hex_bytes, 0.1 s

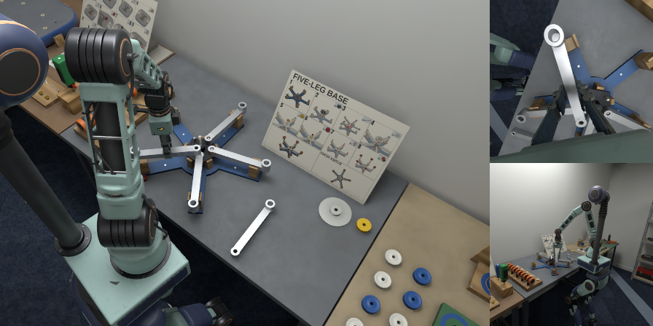R -211 955 751, 0 100 0, -12 0 99, 23. Base. Camera 1091, 3 80 59, 100 -4 0

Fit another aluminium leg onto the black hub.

84F86A8418077FD75CFF8800800800
